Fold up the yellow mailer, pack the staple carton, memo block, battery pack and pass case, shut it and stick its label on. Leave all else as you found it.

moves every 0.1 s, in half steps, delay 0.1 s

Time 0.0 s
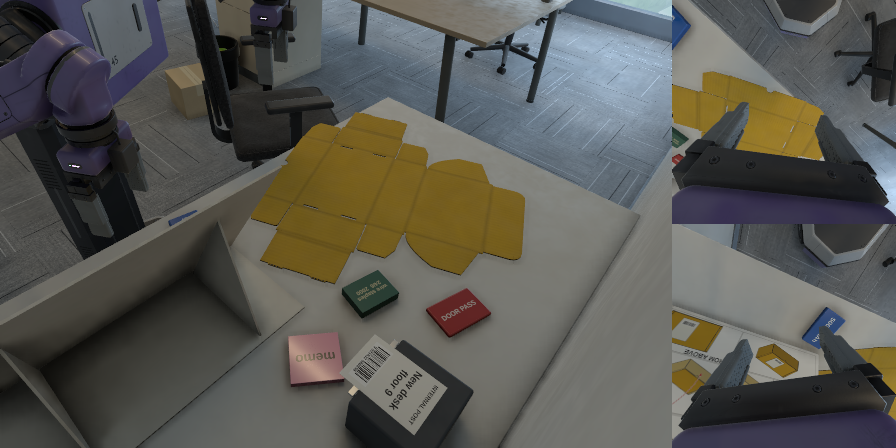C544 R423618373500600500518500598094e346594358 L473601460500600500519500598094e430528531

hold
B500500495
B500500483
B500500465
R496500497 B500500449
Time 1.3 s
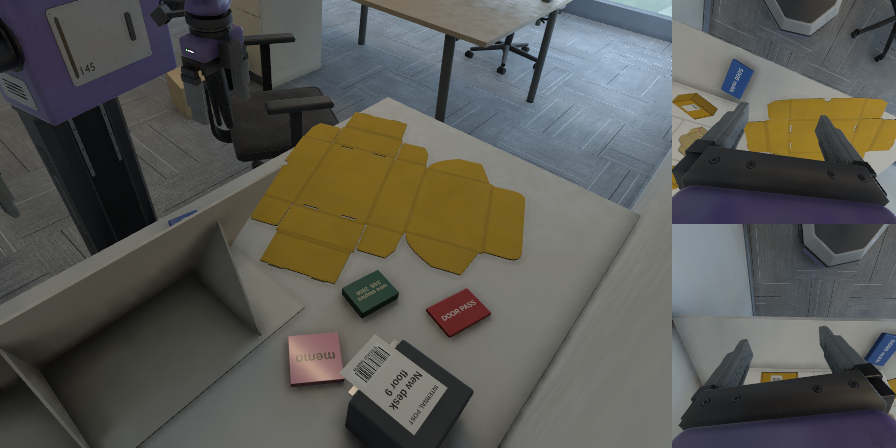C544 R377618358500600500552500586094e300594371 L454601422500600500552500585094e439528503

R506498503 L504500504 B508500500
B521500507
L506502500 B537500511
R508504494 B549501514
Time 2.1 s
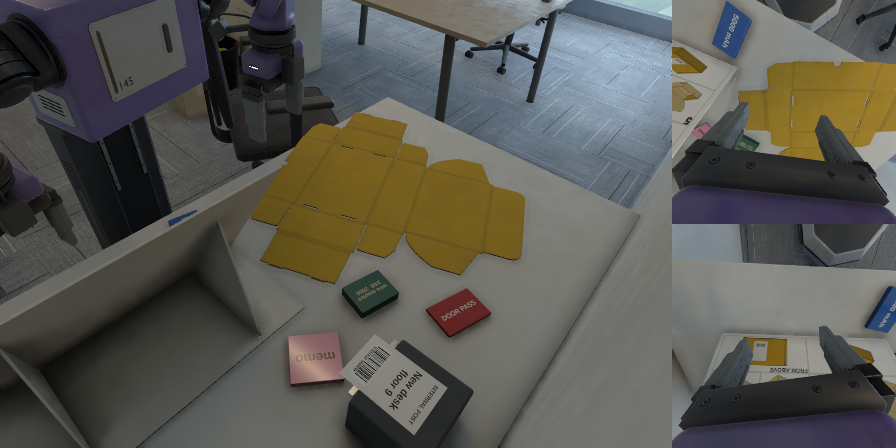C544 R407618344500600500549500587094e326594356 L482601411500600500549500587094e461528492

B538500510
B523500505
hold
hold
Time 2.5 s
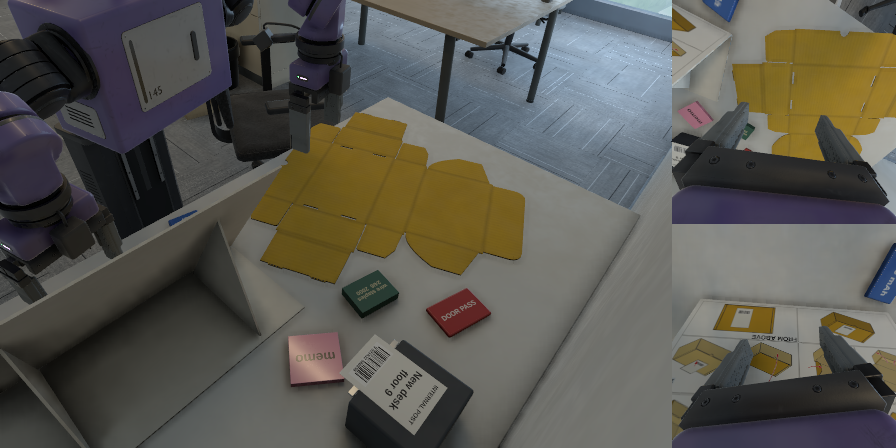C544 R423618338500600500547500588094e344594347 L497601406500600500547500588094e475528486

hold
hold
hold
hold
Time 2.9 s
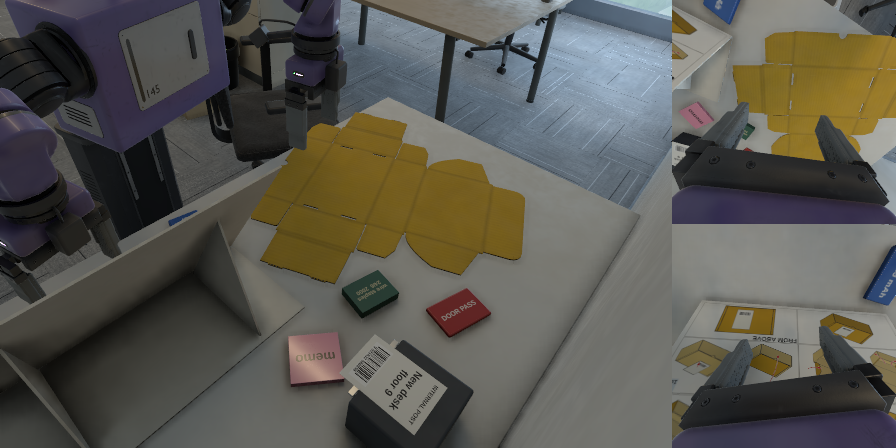C544 R422618338500600500547500588094e344594346 L495601407500600500547500588094e476528486

hold
hold
hold
hold
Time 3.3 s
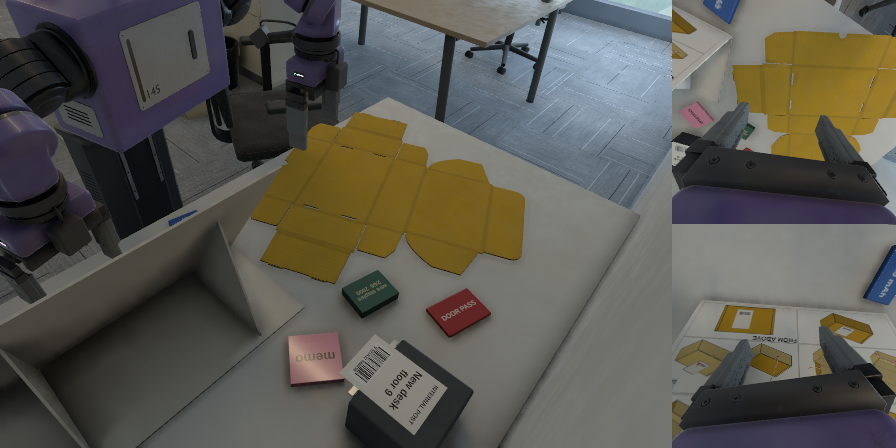C544 R422618338500600500547500588094e344594346 L495601407500600500547500588094e476528486

R532514541501498504460 L520534536499536499500
R562528582503494506460 L538566574497572500500
R587540615502492509460 L554594603497598500500e587526597
R595542624502492509460 L559600611496606501500
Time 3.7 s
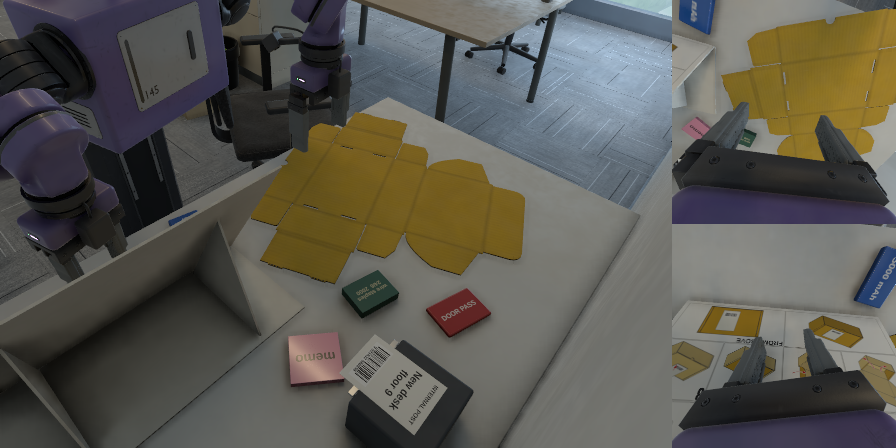C544 R428621346498600501545500589039e348590344 L499607414501600499567500574094e479528491

R594544623505492509467 L558600610496606498500
R590546621507492507500 L555598607496608498500
R590544621507492507500 L552598607496606498500e572576608
R592544624505492506500 L552600604496604498500e564586605
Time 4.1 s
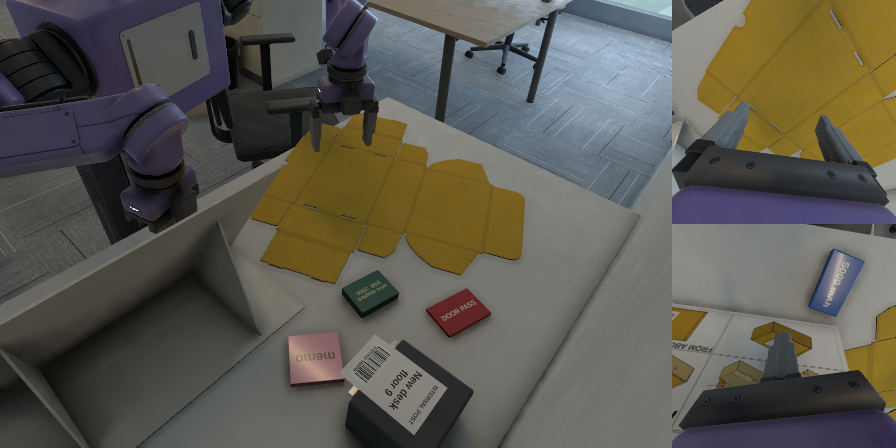C544 R444628367491600502541501591000e367573337 L509625433499600496598501519094e495536509

R595542624505492506500e672446518 L544612590497586497500e552586580
R594546623505492506500e670468531 L534618567499564499500e539578548
R587556615505494506500e658490539 L517598536499536499500
R575564602507494505500e638508544 L506564516
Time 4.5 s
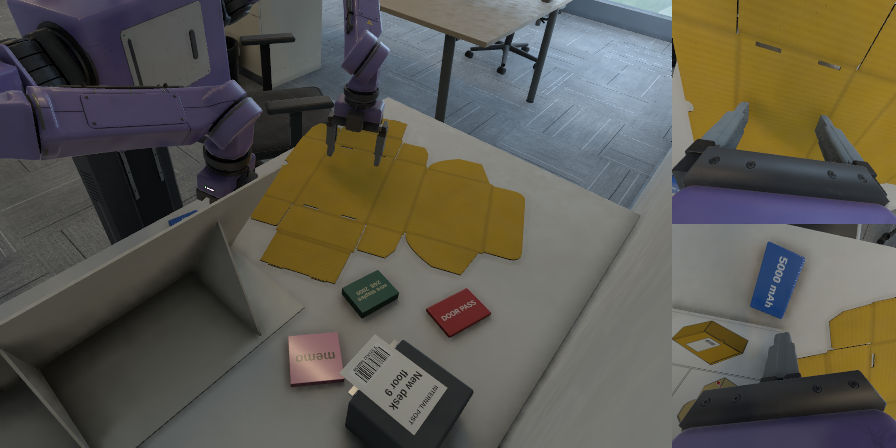C544 R460636388485599504536502593000e396561340 L516644447498600495595501470094e505551524

R551548570e592518532 L501532504
R525526536e543512517 L499516501501500499500
L499516501
R504502502501500499500
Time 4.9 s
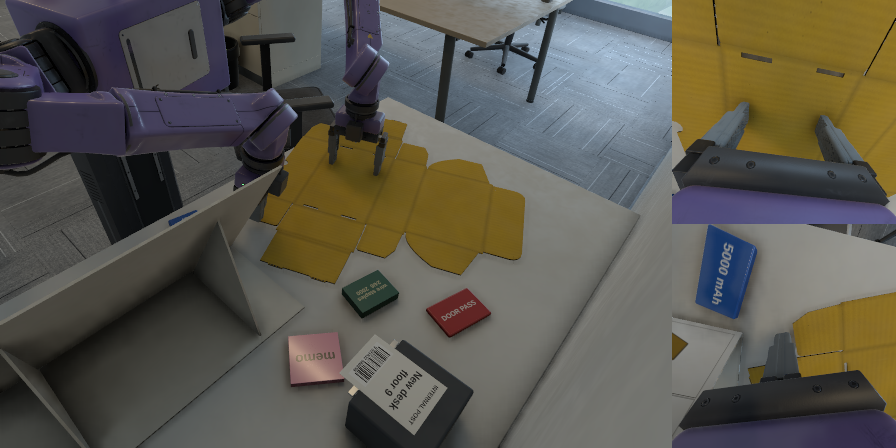C544 R468643399483598505534501594000e415562346 L517649448498600495594500466094e506555525

R503500500
hold
L499516501499500501500
hold
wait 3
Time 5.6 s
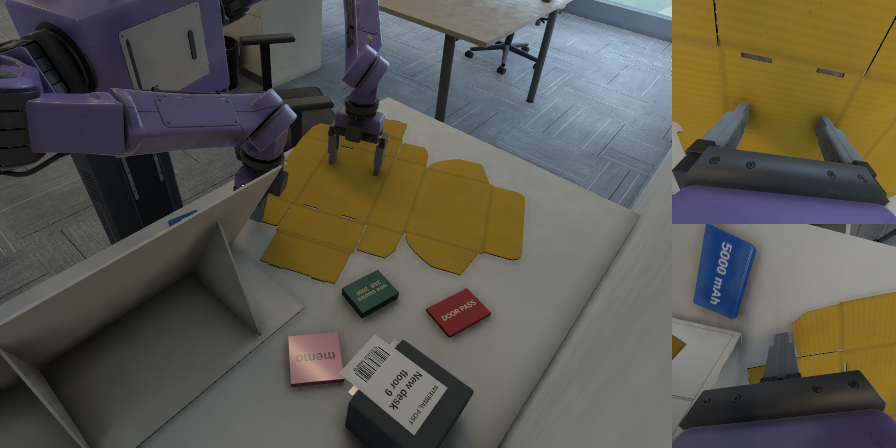C544 R468643399484599506534500594000e415562346 L517649448498600495594500466094e506555524

hold
R504500499
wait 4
Re504472513
Re509444527
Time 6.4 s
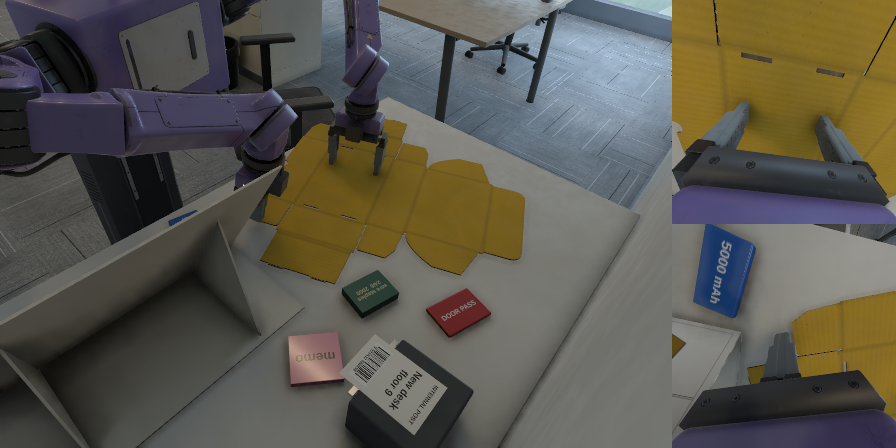C544 R468643399484599506534500594000e415562346 L517649448498600495594500466094e506555524

R503500500e510418543
Re512416551
Re512418560
Re511424566
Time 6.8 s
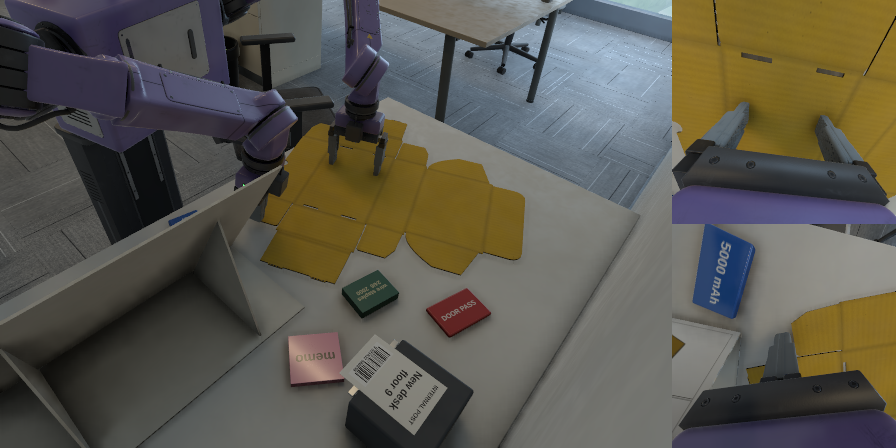C544 R468644399484599506534500594000e417551352 L517649448498600495594500466094e507555524

Re508442553
hold
hold
hold
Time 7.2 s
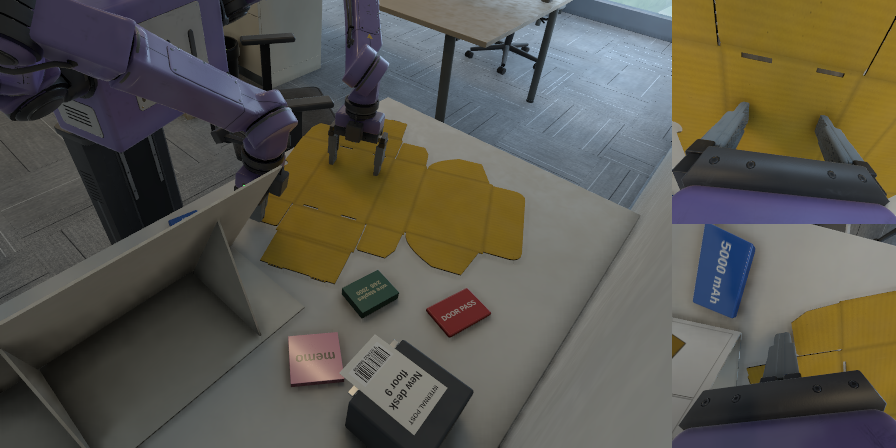C544 R468643399484599506534500594000e418541361 L517649448498600495594500466094e507555524

hold
R500514500
R500528500
R500534500 L499518501
R501530501
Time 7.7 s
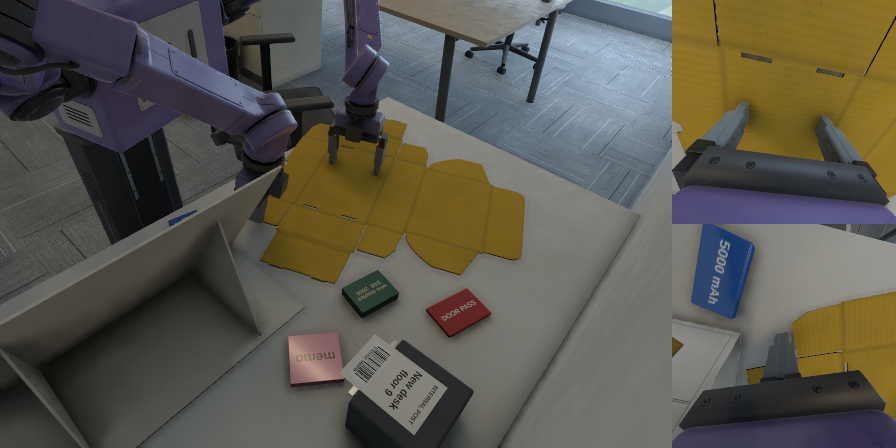C544 R468645399484599506534500594000e419541361 L517649448498600495594500466094e507555524

R505518509
R506508516
R507498513
R505490509
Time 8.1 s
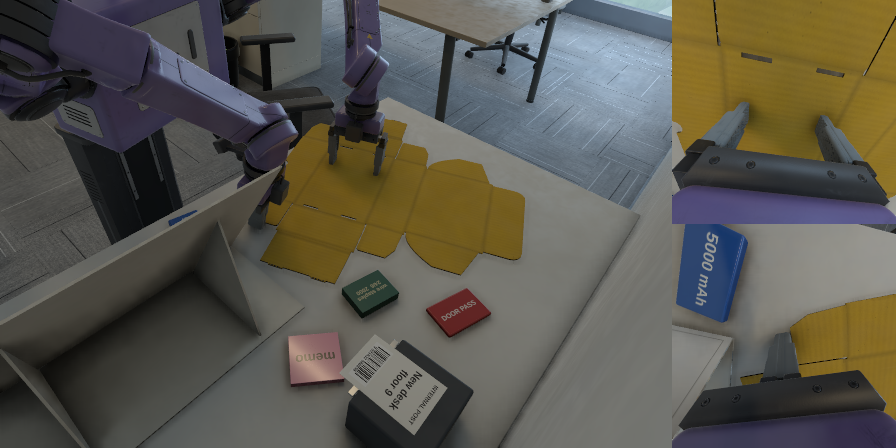C544 R468649400484599506534500594000e422542362 L517649448499600495594500466094e507555524

R505478509
R507468510
R508460514
R510454520
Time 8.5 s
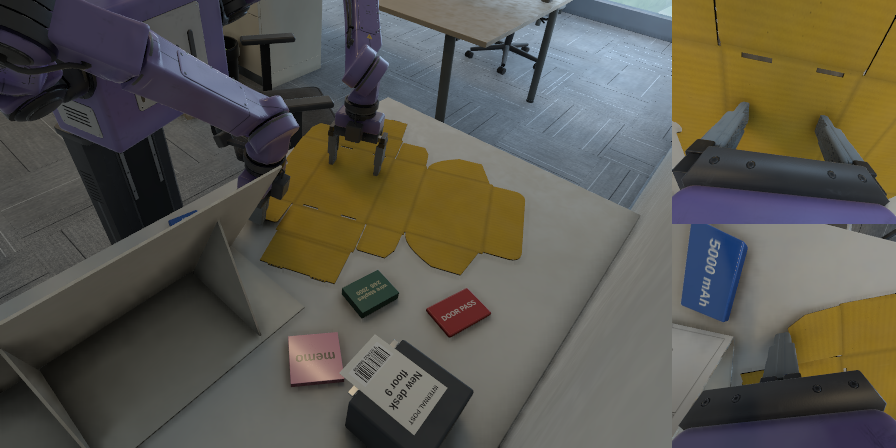C544 R468646401483598505534501594000e421541363 L517649448499600496594500466094e507555524

R513452529e491484508
R518452538
R519460545
R523468552
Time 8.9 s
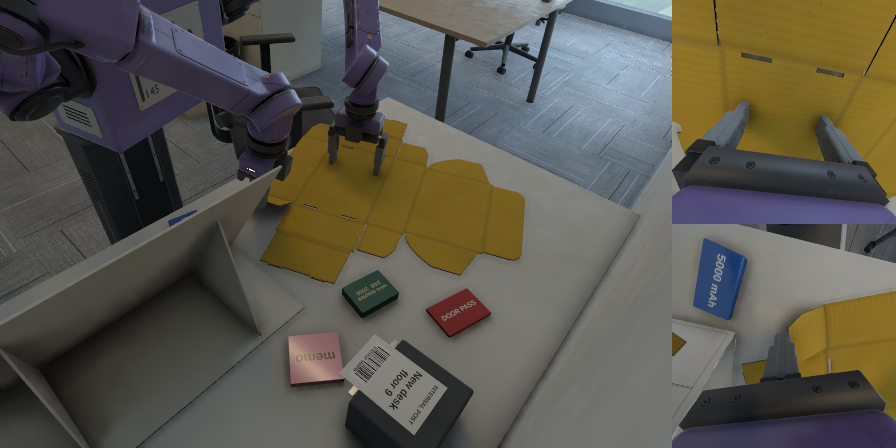C544 R470638404483598505534501594000e420537365 L517649448499600496594500466094e507555524

R527478565
R531492575
R532510579e548510546
R529526576e552518545
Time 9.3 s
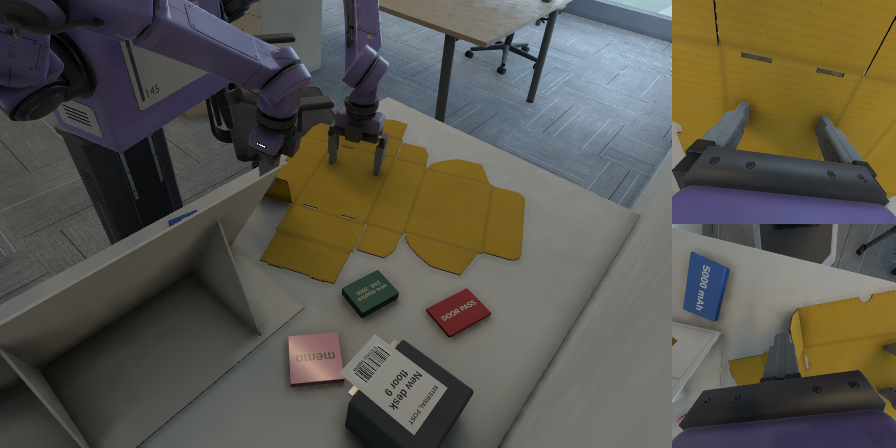C544 R473633415483598505534501594000e423535372 L517649448499600495594500466094e507555524

R527544568
R523556558
R518564540
R512564525
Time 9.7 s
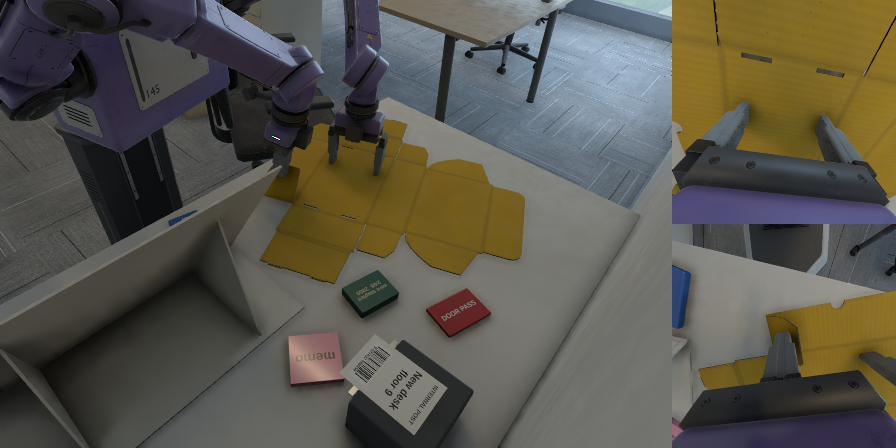C544 R477638426483598505534501594000e433539380 L517649448499600495594500466094e507555524

R507548510
R506522497
R511480465499500496500e480490475
R523452430498500491500e458478457
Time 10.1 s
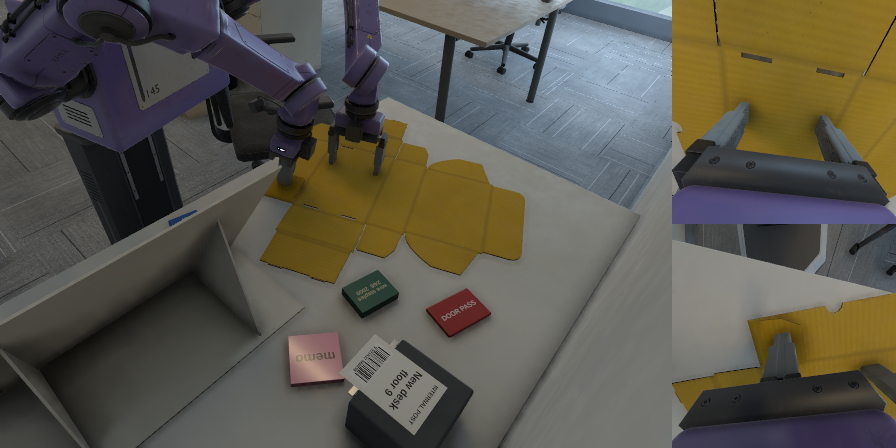C544 R479647430484599506534500594000e437542383 L517649448499600495594500466094e507555524

R548448399495500486500e454480450
R573462387494500481500e468494456
R595482385492500480500e490512466
R607492388491500478500e503524473
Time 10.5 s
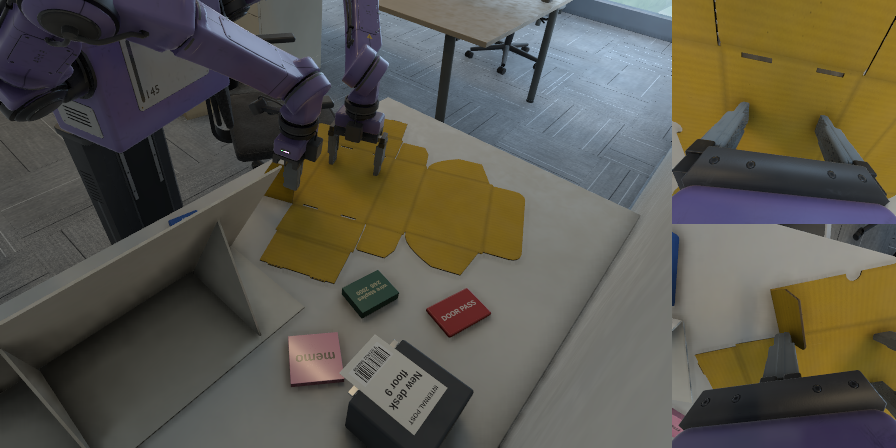C544 R486639416491600504534500594000e431540376 L517649448499600495594500466094e507555524

R611498390491500478500e511530479
R611500393491500478500e516536482
R613500393491500478500e520540487
R610506398491500478500e525546488
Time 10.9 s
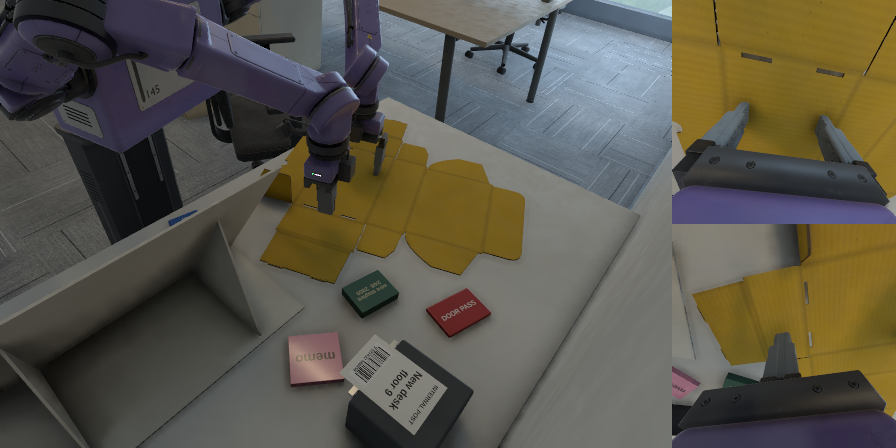C544 R504638397504600499534499594000e432545371 L517649448499600495594500466094e507555524

R594536413491500481500e530558491
R571566435494500484500e533562494
R543570461
R522550483
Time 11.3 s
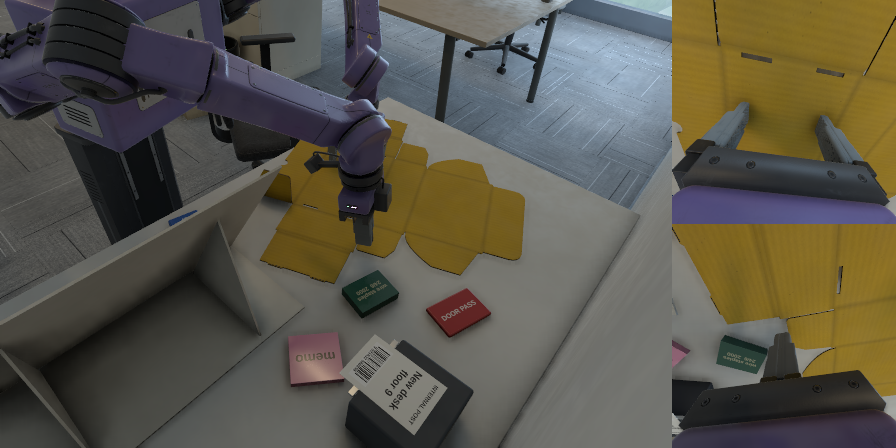C544 R520643382514599495534500594000e437554369 L517649448499600495594500466094e506555524

R511526503
R508510514
R508500514
R505490509
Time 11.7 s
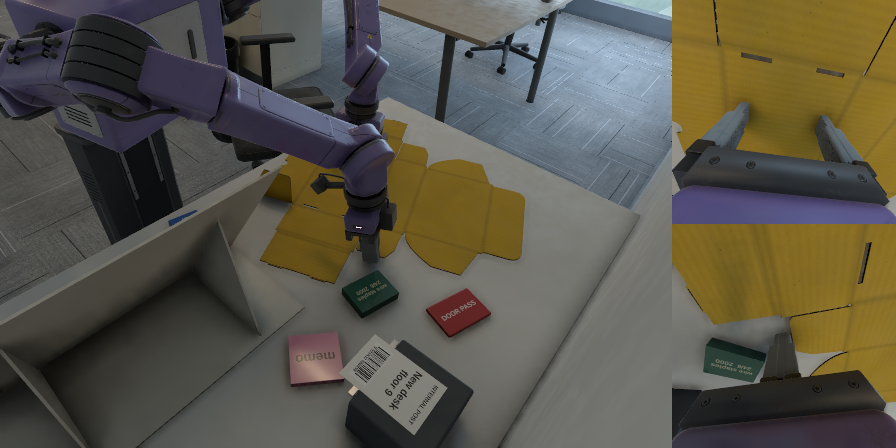C544 R523649380516598494534500594000e440558370 L517649448498600495594500466094e507555524

R505480506
R505470509
R508462514
R510456520
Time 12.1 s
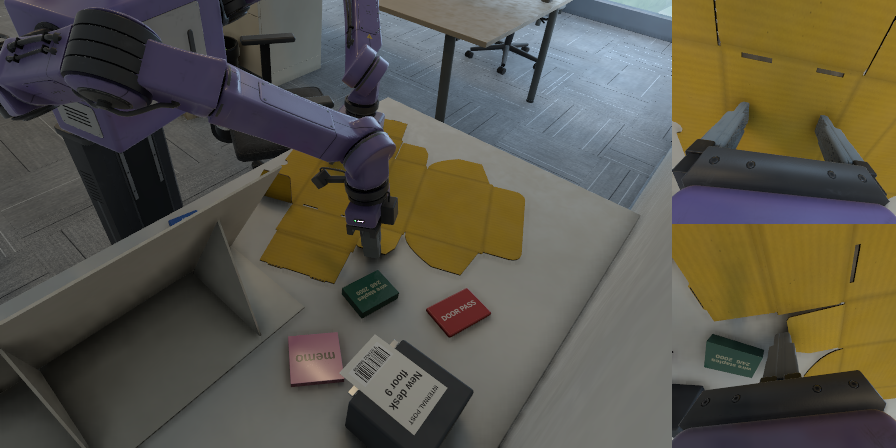C544 R523647381516598494534500594000e439557371 L517649448499600496594500466094e507555524

R513454529
R515454537
R519460545
R522468553
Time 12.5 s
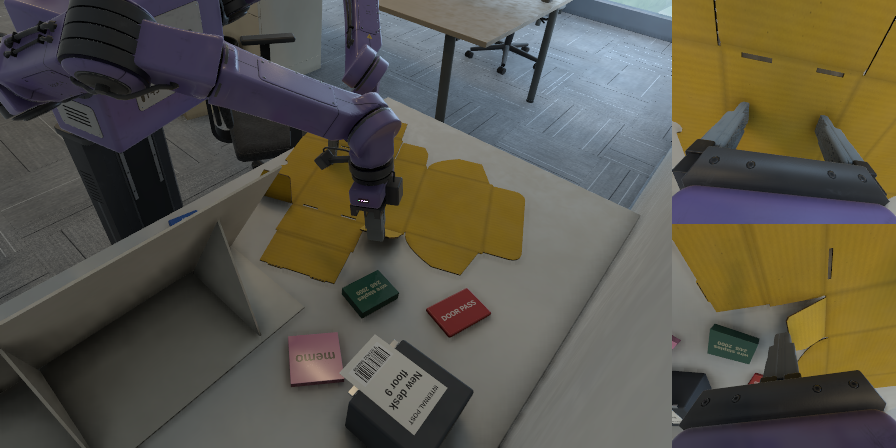C544 R524638385516598494534501594000e439553373 L517649448499600496594500466094e507555524

R527480565e518502535
R531492575e525510542
R533514581e532522547
R533532581
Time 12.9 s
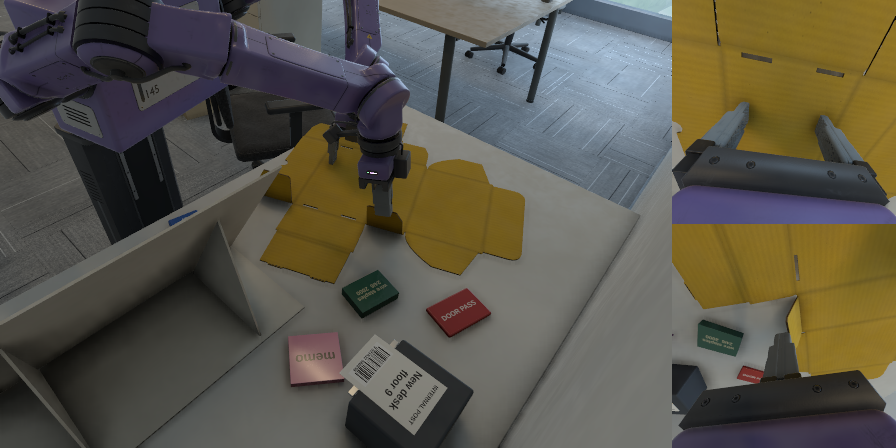C544 R528632394516598494534500594000e442552379 L517649448499600495594500466094e507555524

R527546570
R523558558
R517566539
R512566525
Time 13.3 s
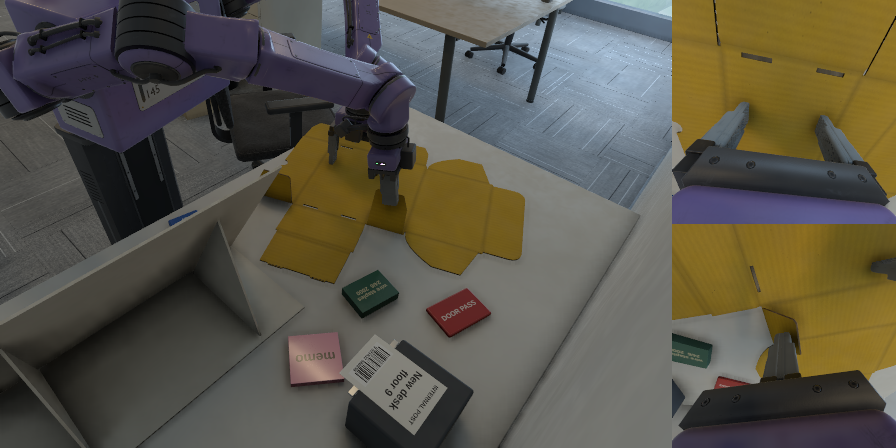C544 R532639407516598494534500594000e448558388 L517649448498600495594500466094e507555524

R507548513
hold
hold
hold
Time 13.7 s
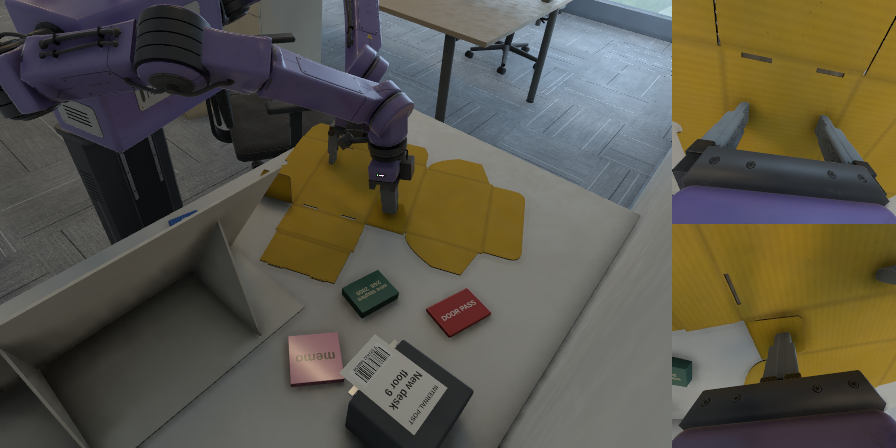C544 R534647410516598494534500594000e450562391 L517649448498600495594500466094e507555524

R497474503501466499540 L494484511501494501460
R490442507502434496540e474472448 L490454525501484501460
R482424516505408493540 L487446545504460502460
R472426529503402492540 L480458561507438505460
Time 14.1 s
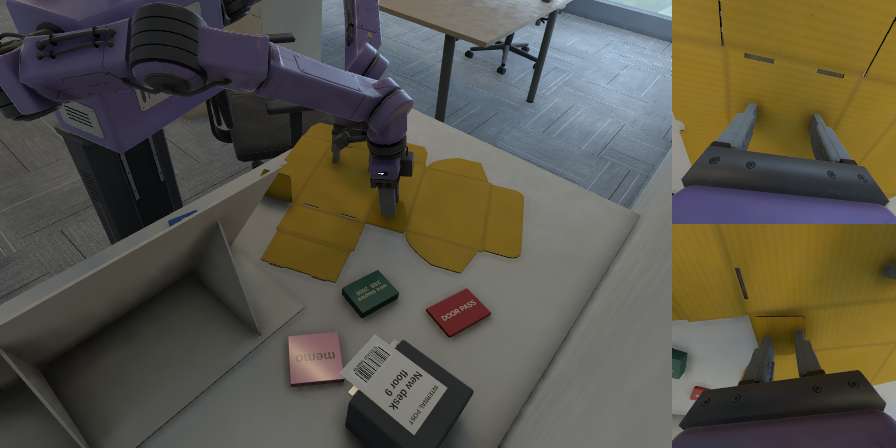C544 R533645410517598496525500597031e448560387 L517648449498600496595501467073e505553526

R460450545503400492538 L476482574511424506460e473466544
R454474562503402492500 L475496582512418508481e471472546
R447496576505402493500 L477504587514416506500e470474547
R441506584505402493500 L474504587514414506500e467474547
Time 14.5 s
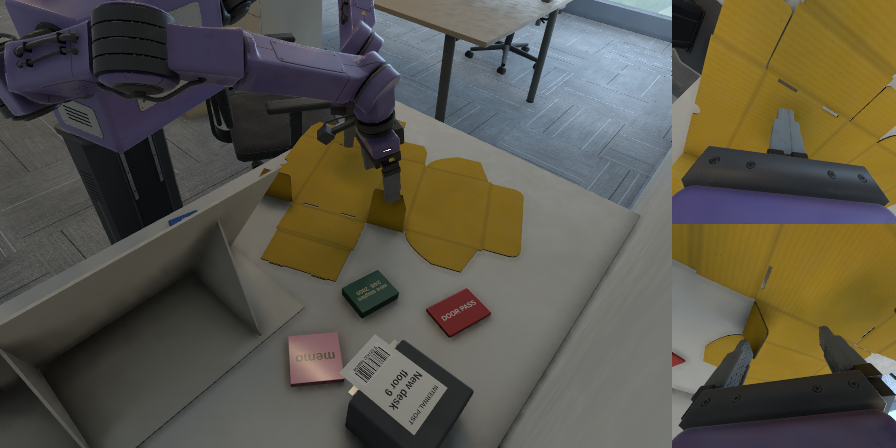C544 R527633417521597511460498592093e443557377 L513642462496600500600504508000e500547534

R441512584505402493500 L471502587514414506500e464476547
R442522578505406493500 L471502587514414506500
R454552562503426494500e513554491 L472502588514414506500
R467580544503450497500e516558496 L474502587514414506500
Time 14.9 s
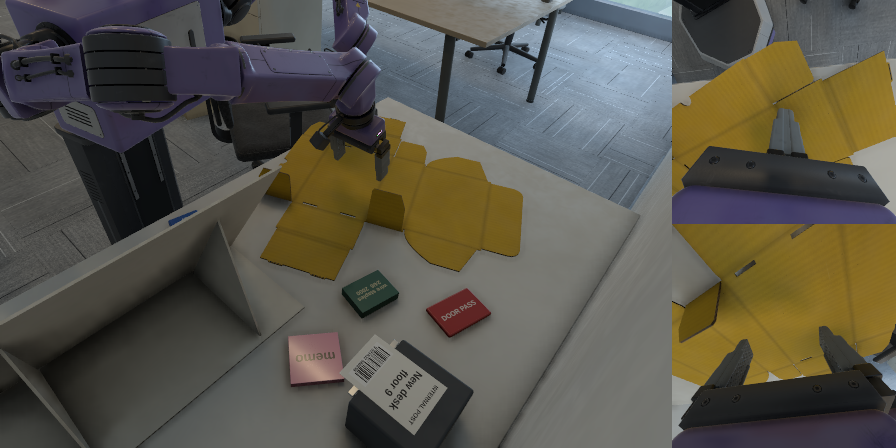C544 R518634430516596522420499560093e442562372 L509642475492600503586505550000e494543543

R482578525501476499500e514550501 L474502587514416506500
R491556511 L474502581514420506500
R497534503 L479502557511442506500
R499524501500500500500 L489500529
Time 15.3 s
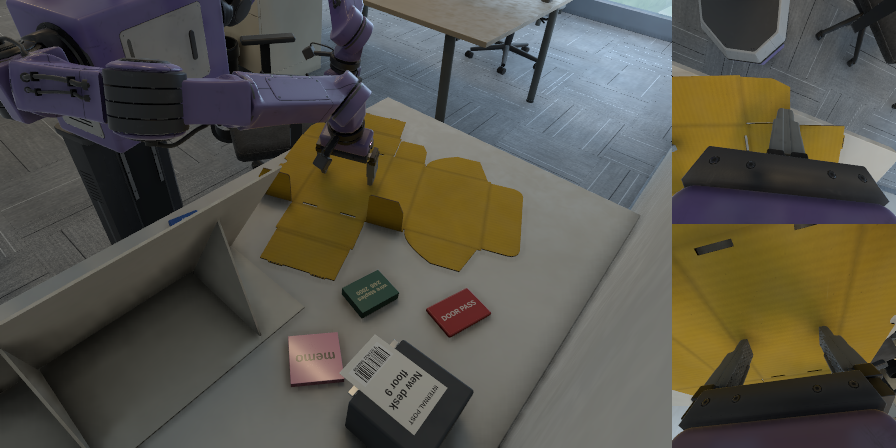C544 R513647438510596527406500534093e445570372 L504643491486599505547502588000e486539551

R500518500
hold
hold
L503500500500500500500
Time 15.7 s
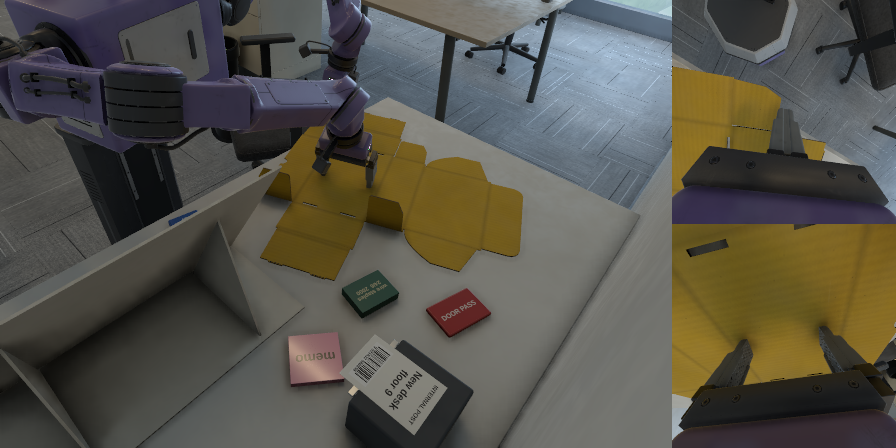C544 R513648438510596528406500534093e445571372 L502643495484598506534500594000e484538552

L503500500
L501508504
L501524510
R500520500 L501536513e513516505
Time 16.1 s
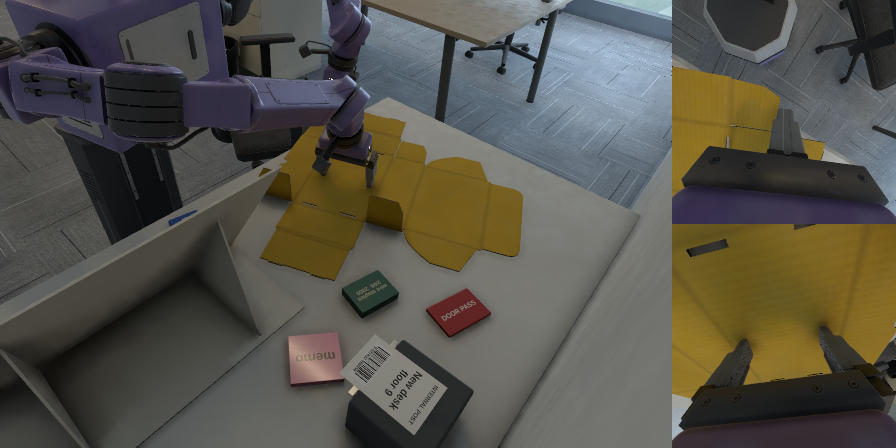C544 R513648438510596528406500534093e445571372 L502643496484598506534500594000e484538552

L502534509e515516502
L500526500500498500500
L498514489
L496502484
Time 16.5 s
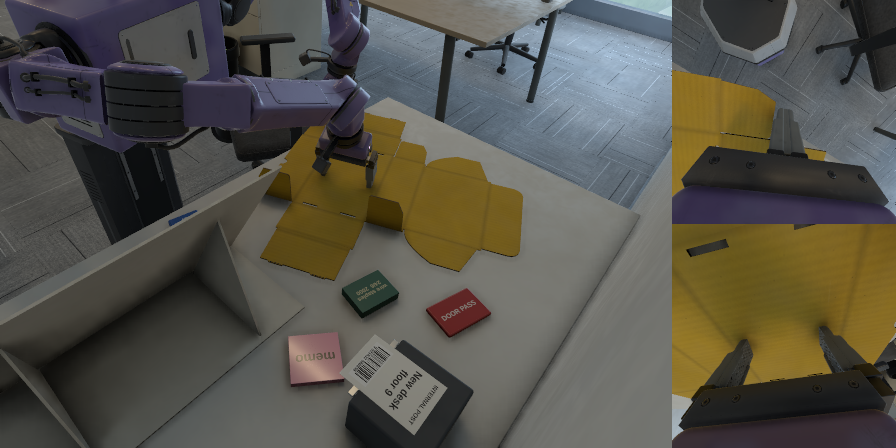C544 R513648438510596528406500534093e445571372 L502649497484598506534500594000e486540552

L499492487
L502482493
L500474492
L499464487
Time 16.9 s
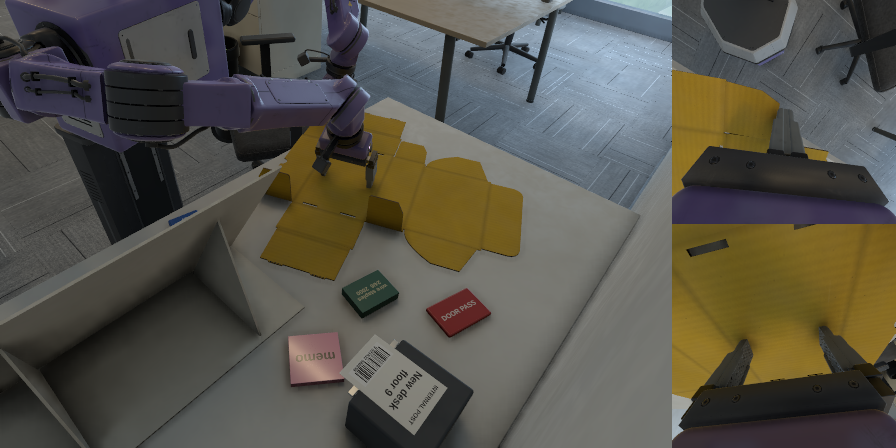C544 R513648438510596527406500534093e445571372 L501647496484598506533499594000e486539551

L497458481e481488509
L494454476
L491454467
L489456458
